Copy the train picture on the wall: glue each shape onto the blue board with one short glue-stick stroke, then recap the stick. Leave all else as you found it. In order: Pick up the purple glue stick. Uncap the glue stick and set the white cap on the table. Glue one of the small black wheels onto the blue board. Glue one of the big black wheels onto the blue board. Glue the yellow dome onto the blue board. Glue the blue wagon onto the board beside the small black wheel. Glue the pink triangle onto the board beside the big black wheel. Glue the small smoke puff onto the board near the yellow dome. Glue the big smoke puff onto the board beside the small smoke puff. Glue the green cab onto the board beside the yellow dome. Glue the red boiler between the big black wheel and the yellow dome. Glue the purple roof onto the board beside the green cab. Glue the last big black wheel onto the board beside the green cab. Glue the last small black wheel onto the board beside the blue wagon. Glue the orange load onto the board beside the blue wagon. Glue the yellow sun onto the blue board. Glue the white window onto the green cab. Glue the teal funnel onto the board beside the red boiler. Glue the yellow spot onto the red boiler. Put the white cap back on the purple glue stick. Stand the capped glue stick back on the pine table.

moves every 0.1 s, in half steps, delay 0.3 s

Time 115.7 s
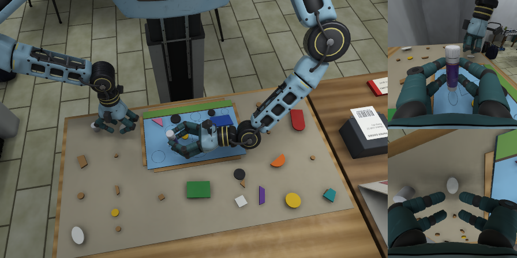C560 R434696365498598481599499487020t519482609i519518609m481518609r481482609e372599373 L482682347402517502502500600016t518516630i519484630m481484630r481516630e578617379

R504498503
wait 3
R502510500500500502500 L502510502
R502522500 L503524505
R502528500 L503534505
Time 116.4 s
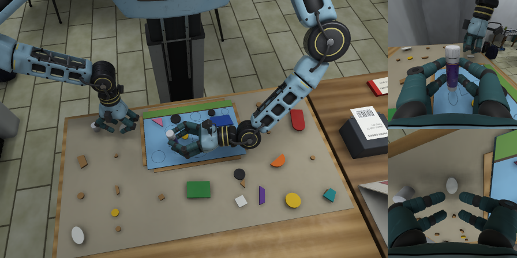C560 R435696365498598481599499488020t519482609i519518609m481518609r481482609e372600373 L482682347402517502502500600016t518516630i519484630m481484630r481516630e578617379

R500528500 L502534502
R502520502 L500528502
R502514502t500505500i500495500m500495500r500505500 L504522503
R500508502 L513512504
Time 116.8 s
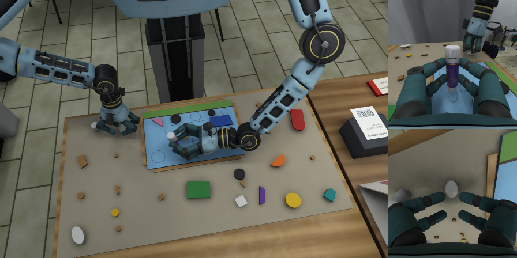C560 R435700365497598481599500487020t519482609i519518609m481518609r481482609e374602372 L482686347401517502502500600016t518516630i519484630m481484630r481516630e576619380

Rt500505500 L525504506
R502500502t500499500i500500501m500495500r500505500 L523492506
Rm500495500r500505500 L515482505t501479491i499535478m499536476r499463475
Rm500495500r500505500 L506474503i499535478m499536476r499463475
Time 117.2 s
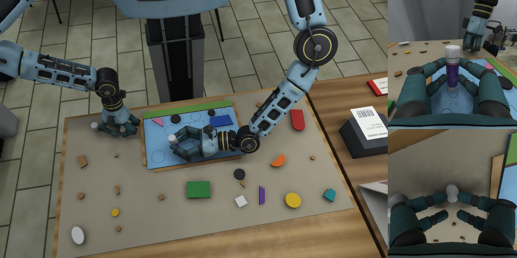C560 R435702365498598481599500488014t519485609i519515609m481514609r481486609e375603371 L483689347401517502502500600016t518516630i519484630m481484630r481516630e573622380

Rm500495500r500505500 L505470505i499535478m499536476r499463475
Rm500495500r500505500 L520468515i499535478m499536476r499463475
Rm500497500r500502500 L538468528
Rt500502499i500497498m500499498r500501498 L563474549
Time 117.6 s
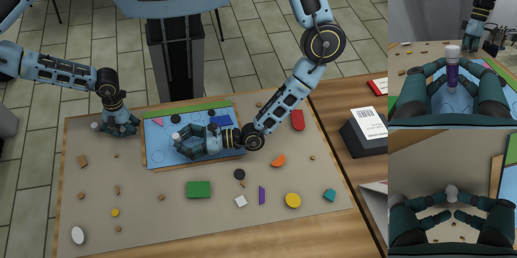C560 R435702365497598481599500488015t519484609i519515609m481509609r481491609e375603371 L486686348402517502502500600016t519516630i519484630m481484630r481516630e576620381

R500498502m500499498r500501498 L583480564
Rt500503499i500496498m500498498r500502498 L592484572
L588488571
R500498500 L572490558
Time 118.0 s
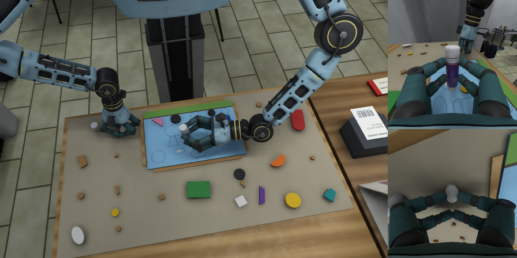C560 R435702365498598481599500488014t519485609i519514608m481507609r481493609e375603371 L493681353402518501501500600016t519516630i519484630m481484630r481516630e585615384

R500496500i500498499m500499499 L553492545
Rt500501499 L532496528500502500500
R500494502
R500484502500502500500
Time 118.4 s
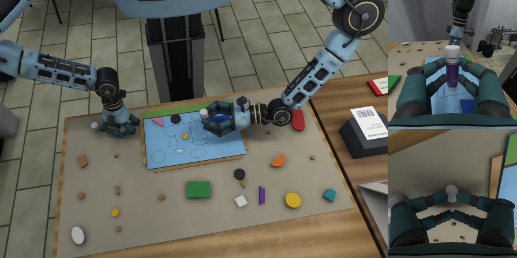C560 R435702365497598481599500488012t519486609i519513608m481507608r481493608e375603371 L508679364402518501501500600016t519516630i519484630m481484630r481516630e597609393

R504470501500506500500
R521456493502518500500
R543448485502534498500
R569452473504554499500e542522454
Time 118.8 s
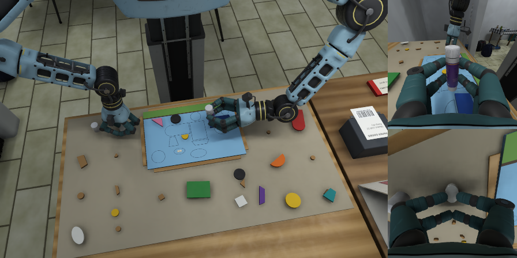C560 R435700365497598481599500487012t519486608i519513608m481507608r481494608e374602372 L511679367402518502502500600016t519516630i519484630m481484630r481516630e599608396

R587462464504572499500e566538442
R598478459504580499500e583550441
R600488460502580498500e591554450
R602496460502580500500i500497499m500498499e598556459
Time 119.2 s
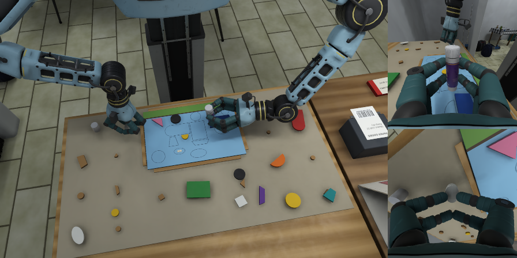C560 R443692362494598484593500464012t519486608i519513608m481507608r481494608e377603368 L510679367402518502502500600016t519516630i519484630m481484630r481516630e599608396

R602502460500582500500t500502500r500502499e602554468
R600512460498582502500e607552477
R593520463497578504500i500497498
R578524470495566503500t500502499
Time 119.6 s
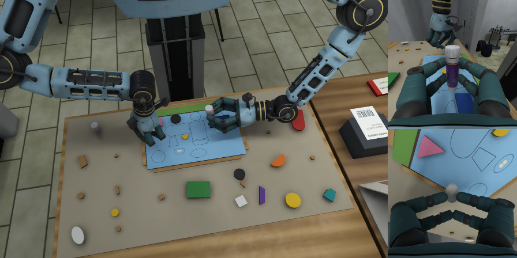C560 R461690354487599491565501424012t519486608i519513608m481507608r481494608e392612359 L511679367402518502502500600016t519516630i519484630m481484630r481516630e599608396

R558524477495550503500i500496498m500497499
R534518487496530501500
R513508494
hold
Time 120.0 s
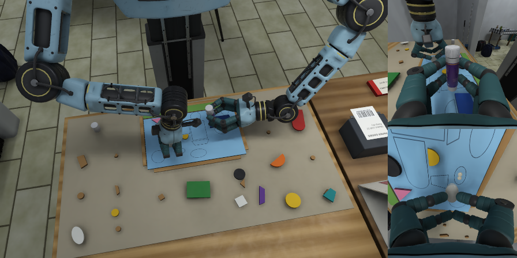C560 R477693348481598497524502403012t519486609i519513609m481507608r481494608e411621356 L511679367402518502502500600016t519516630i519484630m481484630r481516630e599608396

Ri500497498m500499499
hold
hold
hold
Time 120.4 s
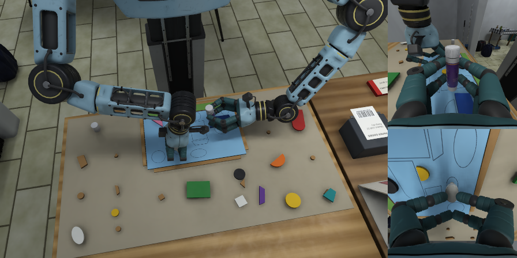C560 R480695346480598497515500401012t519486609i519513609m481506609r481494608e417623356 L511679367402518502502500600016t519516630i519484630m481484630r481516630e599608396

hold
R496500501
R496500499
R496500499
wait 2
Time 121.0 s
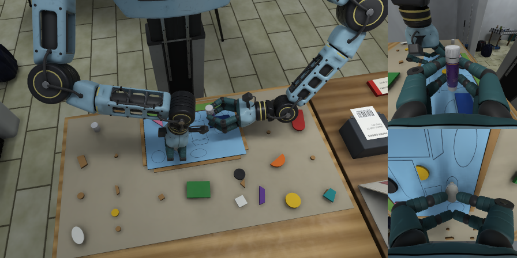C560 R479695346481598497515500401012t519486609i519513609m481507609r481494608e416623356 L511679367402518502502500600016t519516630i519484630m481484630r481516630e599608396

hold
R500508502500498498500
R500518502501498496500
R500522502
R500522502
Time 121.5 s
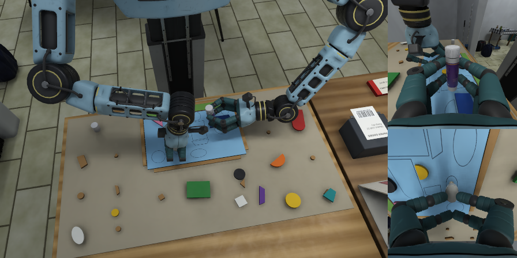C560 R479695346481598497515500401012t519486609i519513609m481507609r481494608e416623356 L511679367402518502502500600016t519516630i519484630m481484630r481516630e599608396

R498518502
R500514502
R498510500
R498508500
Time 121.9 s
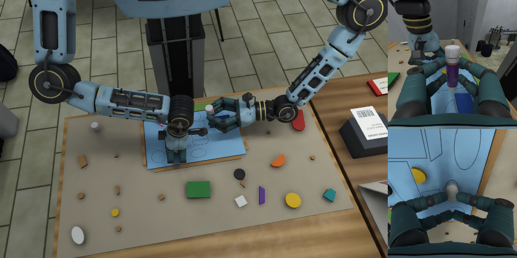C560 R479699346482598498516501401012t519486609i519513609m481507609r481494608e416624357 L511679367402518502502500600016t519516630i519484630m481484630r481516630e599608396

R498506502
hold
hold
R500502502t500501500i500498500r500501500
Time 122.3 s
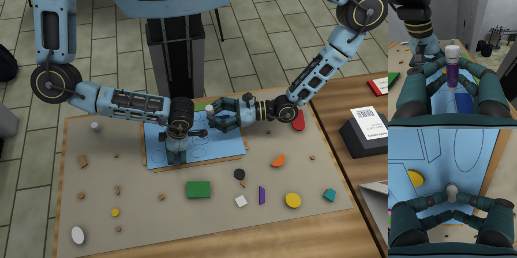C560 R479701346482598497516500401012t519486609i519513609m481507609r481494608e417625358 L511679367402518502502500600016t519516630i519484630m481484630r481516630e599608396

R500500502t500500501i500500501m500501500r500501500
R500498502t500498500i500502500m500502500r500498500
R498494502t500499500i500501500m500501500r500499500
R498484500t500497500i500503500m500502500r500497500
R493472495500496500500t500491500i500509500m500514500r500486500 L498498500
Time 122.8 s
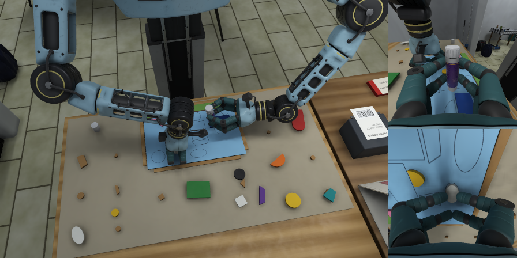C560 R479701346483598497516500401012t519486609i519514609m481507609r481493609e416625358 L511679367402518502502500600016t519516630i519484630m481484630r481516630e599608396

R475456478502480498500t500493500i500508500r500486500 L490498488
R455448454503460494500r500488500 L480498472
R431454428505436493500e427440474 L464498447
R414468409505422493500e420432479 L451498427e458512447
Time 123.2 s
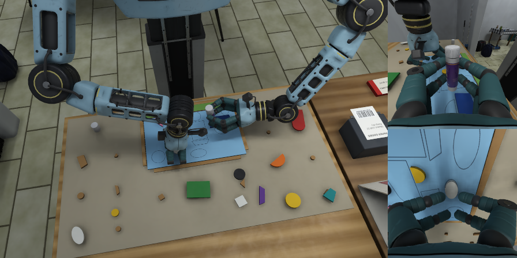C560 R479698345483598497518500402023t519480609i519519609m481514609r481486609e416624357 L511679367402518502502500600016t519516630i519484630m481484630r481516630e599608396

R403482399505412495500m500501500 L445502418
R401492397503410494500 L448508421
R398496394501406494500 L458512436
R396498392499404496500 L467512454
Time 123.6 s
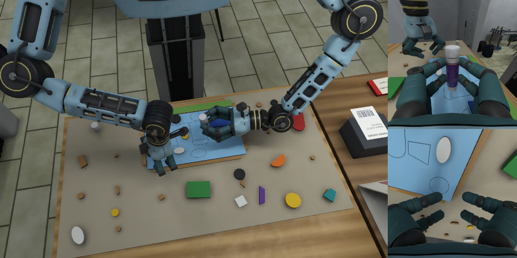C560 R467691332488599494554502416029t519478609i519523609m481522609r481478609e404615353 L504679357402517502502500600016t519516630i519484630m481484630r481516630e595610390

R396498392496404497500 L482508475
R400498394494406497500 L492504489
R403498397492406499500
R403500397490408498500
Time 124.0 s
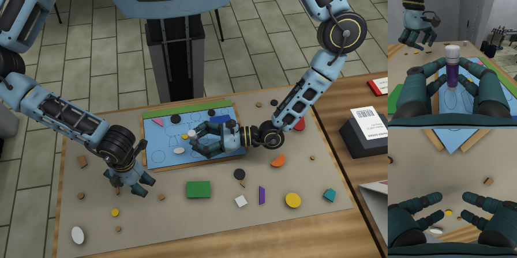C560 R449690313496600491591500459029t519478609i519523609m481522609r481478609e392605354 L497681345402517502503500600016t519516630i519484630m481484630r481516630e585613382

R405506397488408500500
R407516402488412502500
R422522418488426502500
R441522440489444502500
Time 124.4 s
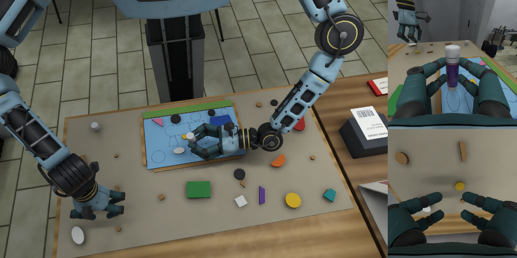C560 R432690294504599487599497514029t519477609i519523609m481522609r481478609e388601355 L497681344402518502502500600016t519516630i519484630m481484630r481516630e584614381

R469516469494468501500
R490506488
R500502500498496502500
hold
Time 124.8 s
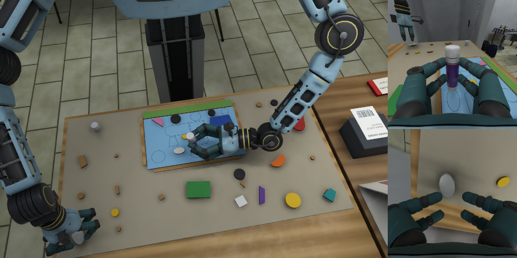C560 R418694280510598484584500554029t519477609i519523609m481522609r481478609e391603353 L496681344402518502502500600016t519516630i519484630m481484630r481516630e584614381

hold
hold
hold
hold
